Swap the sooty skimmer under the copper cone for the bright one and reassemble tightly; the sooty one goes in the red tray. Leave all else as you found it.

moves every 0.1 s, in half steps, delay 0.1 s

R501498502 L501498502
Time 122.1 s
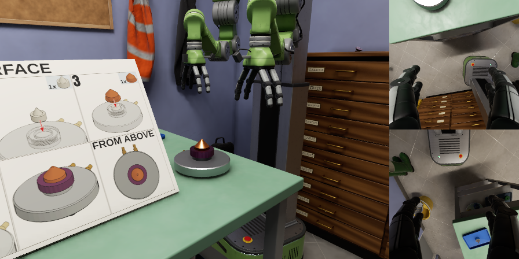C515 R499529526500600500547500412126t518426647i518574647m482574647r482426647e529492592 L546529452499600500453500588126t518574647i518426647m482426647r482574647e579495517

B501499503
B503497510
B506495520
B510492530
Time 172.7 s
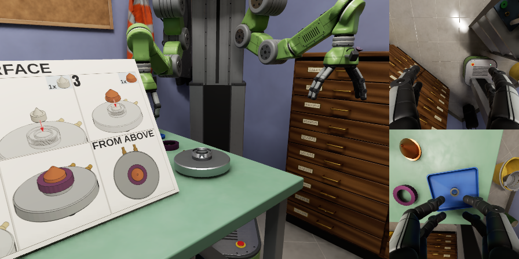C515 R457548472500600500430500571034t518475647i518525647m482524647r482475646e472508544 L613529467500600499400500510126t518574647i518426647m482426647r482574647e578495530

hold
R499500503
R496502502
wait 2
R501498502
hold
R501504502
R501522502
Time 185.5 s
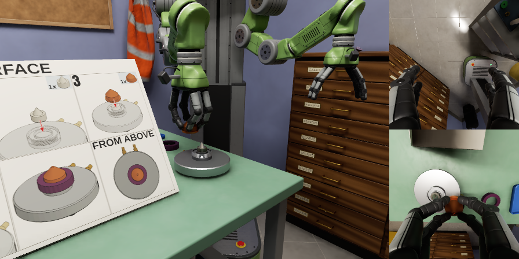C515 R498540416499600501429499571013t519485645i518514645m482514645r482485645e485492490 L613529467500600499401500510126t518574647i518426647m482426647r482574647e578495530

R518536475
R502540495
R496528502
R495514503
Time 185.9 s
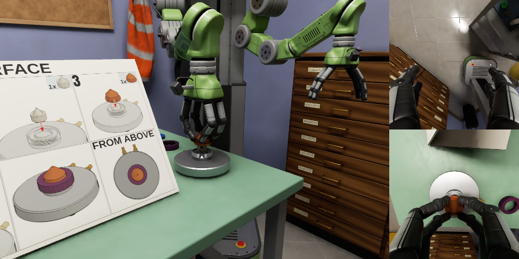C515 R504546408500600501430499571013t519486645i518514645m482514645r482486645e488488484 L613529467500600499400500510126t518574647i518426647m482426647r482574647e578495530

hold
hold
hold
R499498503
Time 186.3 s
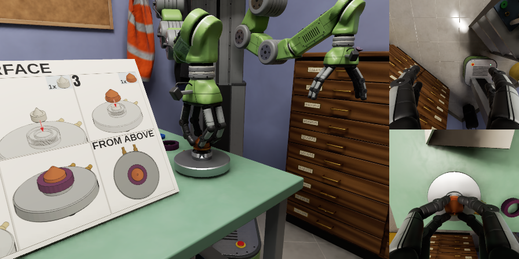C515 R503548408500600500430500571013t519486645i518514645m482514645r482486645e488489484 L613529467500600499400500510126t518574647i518426647m482426647r482574647e578495530

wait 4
R497498504
hold
hold
hold
R496502502
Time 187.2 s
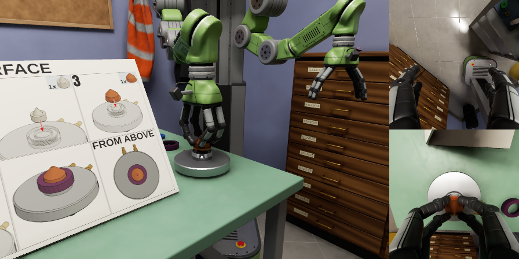C515 R503548408500600500430500571013t519486645i518514645m482514645r482486645e488489484 L613529467500600499400500510126t518574647i518426647m482426647r482574647e578495530

R496506502
R497508504
R497508504t499509495i501486494m501487495r501515493
R497508504i501486494m501487495r501515493
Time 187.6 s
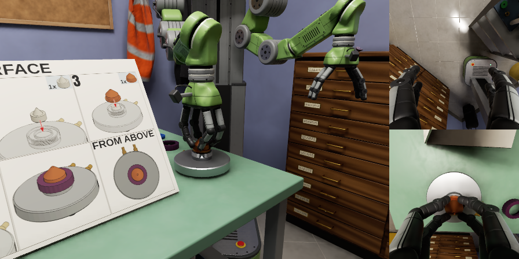C515 R503550408500600500430500571013t519486645i518514645m482514645r482486645e487489484 L613529467500600499400500510126t518574647i518426647m482426647r482574647e578495530

R499508503i501486494m501487495r501515494
Ri501486495m501487495r501515494
Ri501486495m501487495r501515494
Ri501486495m501487495r501515494
Ri501486494m501487495r501515494
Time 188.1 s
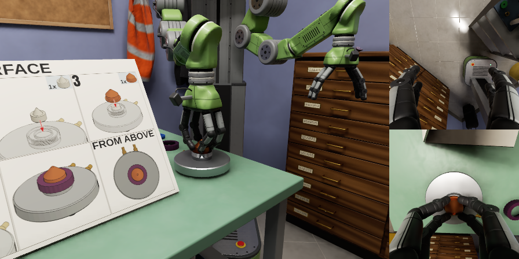C515 R503551408500600500430500571013t518485645i518515645m482515645r482485645e487490484 L613529467500600499400500510126t518574647i518426647m482426647r482574647e578495530

Rt499507497i501489496m501490496r501511496
R496498502t500502499i500496499m500496499r500504499
Rt500499500i500501500m500501500r500499500
Rt500499500m500501500r500499500
R499498503t500499500i500502500m500502500r500499500
Rt500498500i500502500m500502500r500498500
R499496503t500494500i500507500m500507500r500494500
R497482504t500485501i500515501m500515501r500485501
R496464505t500481502i500519501m500519501r500481501
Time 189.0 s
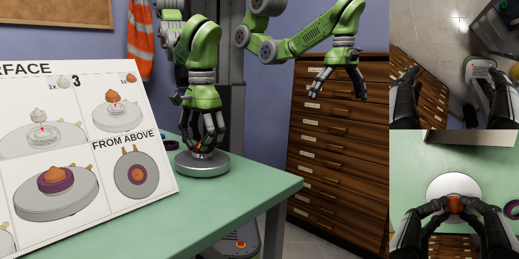C515 R503550408500600500430500571024t519480645i518520645m482520646r482480646e487490484 L613529467500600499400500510126t518574647i518426647m482426647r482574647e578495530

R490448515500494500500t500484502i500517501m500517501r500483501
R481446533500488500500t500491500
R466468559500482500500t500496500
R450496581503476501500
